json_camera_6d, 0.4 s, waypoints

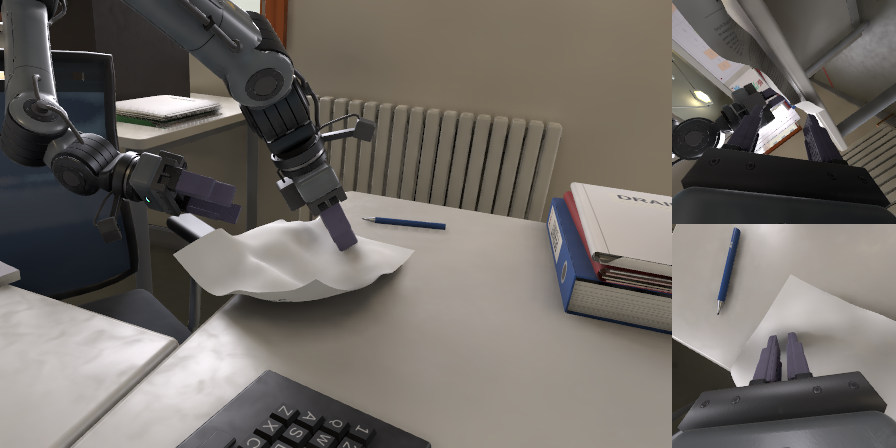R 10 16 712, 40 77 50, 29 42 -86, 14. L -151 -28 709, 96 27 -2, -7 34 94, 59. Base. Camera 291, 7 -93 -36
{"right": {"position": [0.010, 0.016, 0.712], "rotation": [0.869, -0.492, 0.057, 0.292, 0.415, -0.862], "gripper": 0.014}, "left": {"position": [-0.151, -0.028, 0.709], "rotation": [-0.261, 0.902, -0.343, -0.074, 0.336, 0.939], "gripper": 0.059}, "base": [0.000, 0.000, 0.000]}

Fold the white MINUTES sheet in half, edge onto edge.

{"right": {"position": [0.008, 0.018, 0.712], "rotation": [0.870, -0.489, 0.059, 0.292, 0.416, -0.861], "gripper": 0.015}, "left": {"position": [-0.138, -0.019, 0.746], "rotation": [-0.313, 0.508, -0.802, -0.354, 0.722, 0.595], "gripper": 0.059}, "base": [0.000, 0.000, 0.000]}
